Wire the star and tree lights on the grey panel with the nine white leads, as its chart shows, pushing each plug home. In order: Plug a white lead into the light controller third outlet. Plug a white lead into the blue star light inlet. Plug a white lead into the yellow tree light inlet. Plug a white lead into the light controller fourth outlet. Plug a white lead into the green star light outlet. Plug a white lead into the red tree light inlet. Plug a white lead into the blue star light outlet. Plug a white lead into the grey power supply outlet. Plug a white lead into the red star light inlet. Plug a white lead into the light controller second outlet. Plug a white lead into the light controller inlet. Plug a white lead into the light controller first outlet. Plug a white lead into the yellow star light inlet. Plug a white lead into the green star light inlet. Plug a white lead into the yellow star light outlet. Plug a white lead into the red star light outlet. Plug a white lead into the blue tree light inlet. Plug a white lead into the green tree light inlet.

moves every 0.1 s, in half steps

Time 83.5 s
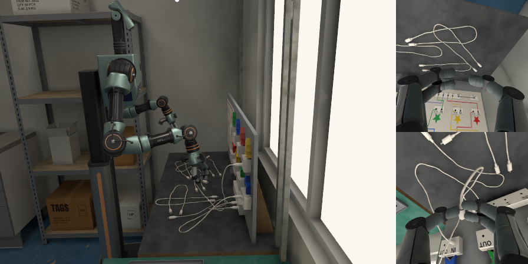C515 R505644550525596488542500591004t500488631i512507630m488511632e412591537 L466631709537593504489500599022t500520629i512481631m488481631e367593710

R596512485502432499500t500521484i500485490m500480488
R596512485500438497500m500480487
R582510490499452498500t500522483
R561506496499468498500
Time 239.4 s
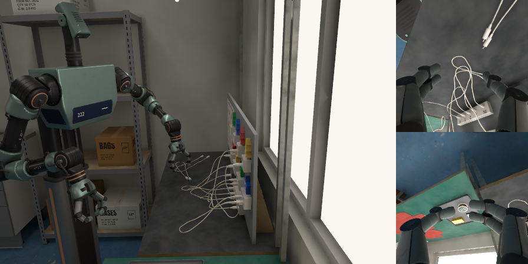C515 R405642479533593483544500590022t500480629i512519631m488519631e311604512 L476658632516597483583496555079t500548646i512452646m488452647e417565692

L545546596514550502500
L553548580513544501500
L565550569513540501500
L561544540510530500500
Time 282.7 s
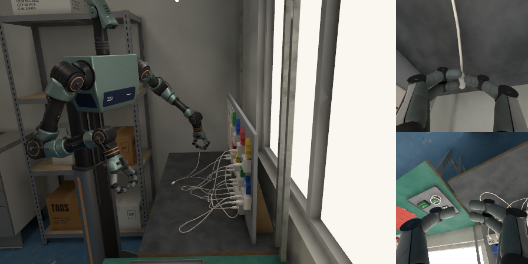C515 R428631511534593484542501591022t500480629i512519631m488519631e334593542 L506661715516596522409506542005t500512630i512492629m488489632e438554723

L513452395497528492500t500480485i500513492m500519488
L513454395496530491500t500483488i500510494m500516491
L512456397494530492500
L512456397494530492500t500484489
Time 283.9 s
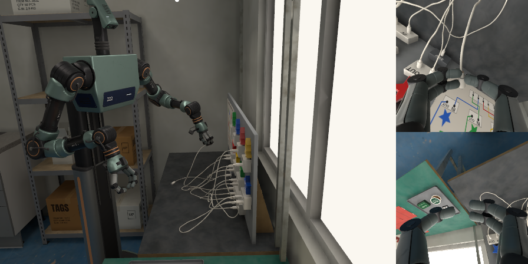C515 R428631511534593484542501591022t500480629i512519631m488519631e334593542 L514634651536593489457526587005t500512631i512492629m488489632e436573712

L512456397491532494500
L512456397489532495500
L513454395490532497500
L515454398490530497500
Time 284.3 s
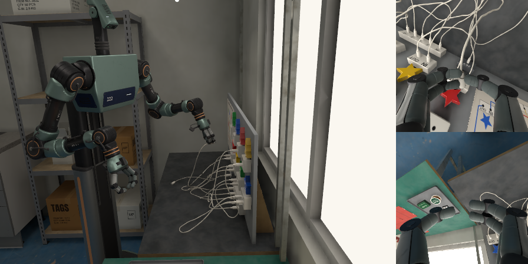C515 R428631511534593484542501591022t500480629i512519631m488519631e334593542 L517625630535590475478533592005t500512631i512492629m488489632e437588694

L514454396490528497500
L514456396492526499500
L514456396492524499500
L518456401494520499500
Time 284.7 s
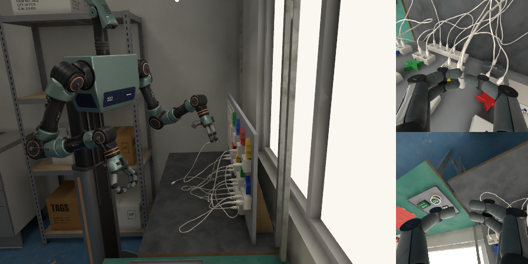C515 R428631511534593484542501591022t500480629i512519631m488519631e334593542 L520616608530588464496539592005t500512631i512492629m488489632e442598668

L523458405494518499500
L529468425494514499500
L534480448497510500500
L522490479499506498500t500483488i500511494
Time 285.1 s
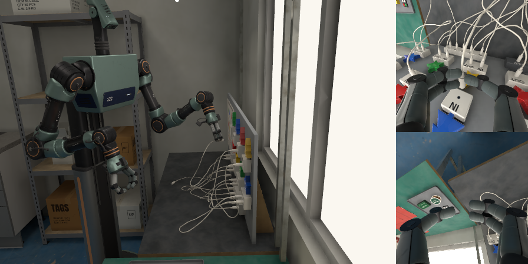C515 R428632510534593484542500591022t500480629i512519631m488519631e334593542 L526610592526587458506542591005t500512631i512492629m488489632e449598649

Lt500484489i500510494
L498498504
hold
hold
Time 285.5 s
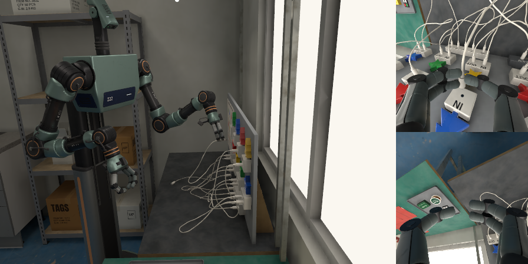C515 R428631511534593484542500591022t500480629i512519631m488519631e334593542 L527609591526587457508542590005t500512631i512492630m488489632e450597648

hold
L500500500
L500500503
hold
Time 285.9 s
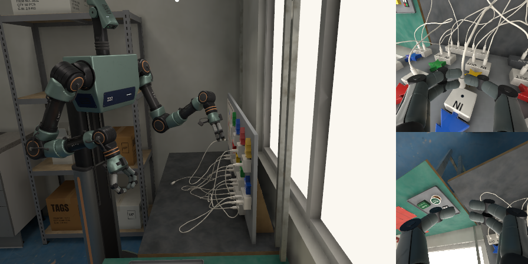C515 R428631511534593484542500591022t500480629i512519631m488519631e334593542 L527609591526587457507542590005t500512631i512492630m488489632e450597648

hold
L498498501
hold
hold
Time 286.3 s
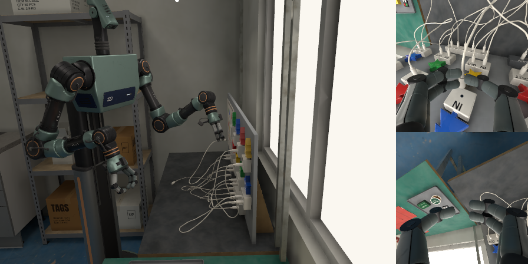C515 R428631511534593484542500591022t500480629i512519631m488519631e334593542 L527610592526587457507542590005t500512631i512492630m488489632e450597648

hold
hold
L510498500500502503500
L524498500
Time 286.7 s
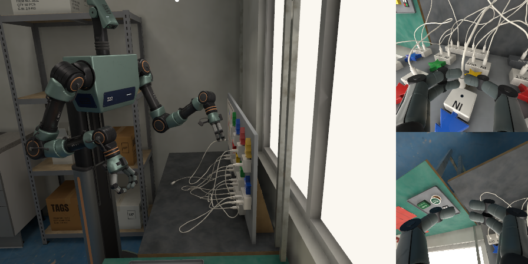C515 R428631511534593484542500591022t500480629i512519631m488519631e334593542 L528610591526587457508542590005t500512631i512492630m488489632e451597648

L530498501
L527498500
L520498500
L514498502
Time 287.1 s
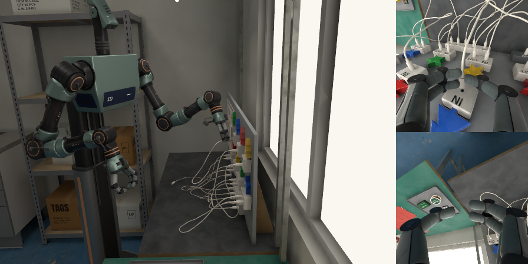C515 R428631511534593484542500591022t500480629i512519631m488519631e334593542 L534610591525587457508542590005t500512631i512492630m488489632e456595648

L508498501
L510496500
L513496501
L517494503t500483488i500511494
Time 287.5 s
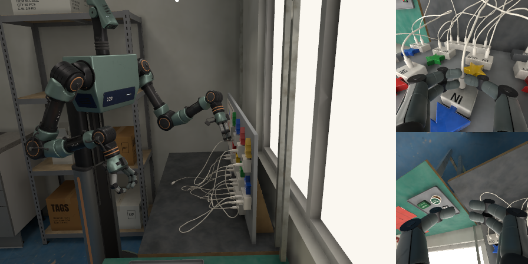C515 R428631511534593484542500591022t500480629i512519631m488519631e334593542 L536610591524587457508542590005t500512631i512492630m488489632e458594648

L518494502t500481486i500512492m500518489
L520496500t500480484i500514491m500520487
L520496500t500479483
L518494502
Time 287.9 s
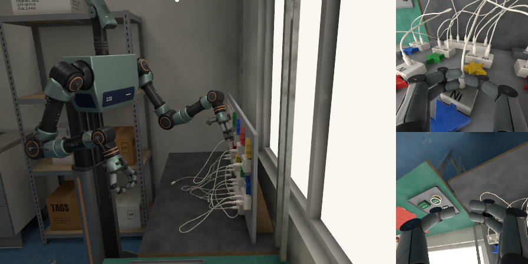C515 R428631511534593484542500591022t500480629i512519631m488519631e334593542 L538609591524587457507542590005t500512631i512492630m488489632e459593648

L517494503500500497500
hold
hold
hold
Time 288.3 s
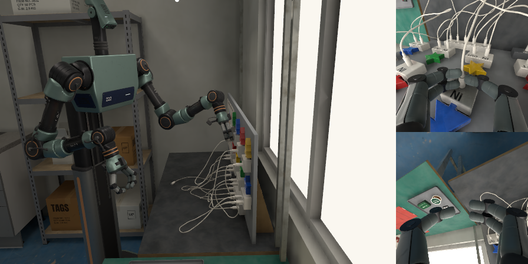C515 R427631510534593484542500591022t500480629i512519631m488519631e334593542 L538609591524587457508542590005t500512631i512492630m488489632e460593647

L508496501
L498498501
L496500501
L493500500
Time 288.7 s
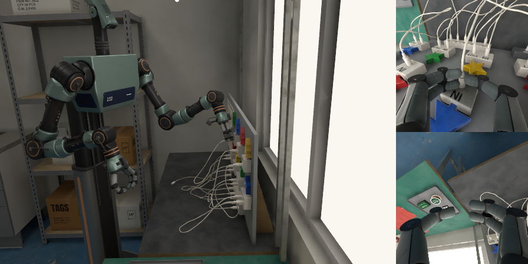C515 R428631511534593484542500591022t500480629i512519631m488519631e334593542 L537609591525587457508542590005t500512631i512492630m488489632e459593648

L493500500
Lt500480485i500514492m500520488
Lt500480484i500514491
Lt500479484i500515491m500521487
Lt500479483
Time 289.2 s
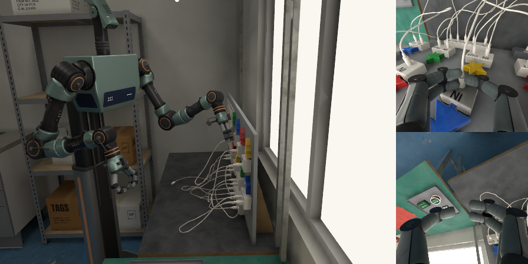C515 R428631511534593484542500591022t500480629i512519631m488519631e334593542 L537610591525587457508542590005t500512631i512492630m488489632e458593648

L496500501
L498498501m500520487
Lt500485489i500509494m500514491
Lt500497495i500498498m500502496
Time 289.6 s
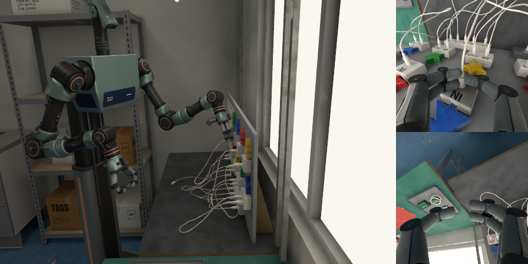C515 R428631511534593484542500591022t500480629i512519631m488519631e334593542 L537609591525587457508542590005t500512631i512492630m488490632e459593648

Lt500507499i500490500m500493498
Lt500509500i500489501m500491498
Lt500509502i500489502m500490500
Lt500504500i500495501m500495500
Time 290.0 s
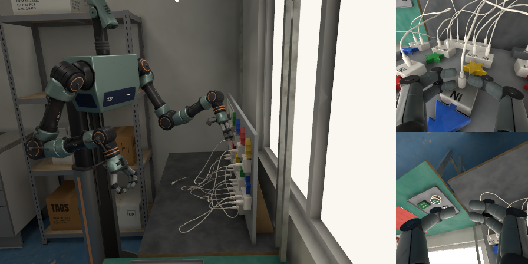C515 R428631511534593484542500591022t500480629i512519631m488519631e334593542 L537610591525587457508542590021t500520630i512482630m488482630e458593648

Li500499500m500499500
Lt500499499m500501500
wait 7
L479482508502502499500
L458466513506506498500
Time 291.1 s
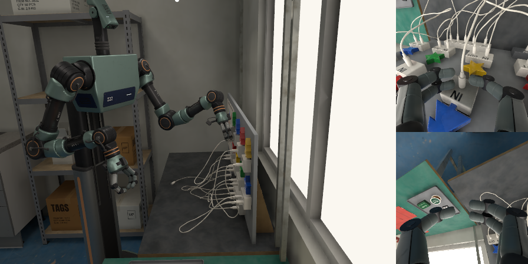C515 R428631511534593484542500591022t500480629i512519631m488519631e334593542 L536609592525587458508542590022t500520629i512481630m488481630e458593648

L427462515511508492500
L406468513514508485500
L396486523518510484500
L398508536521516488500
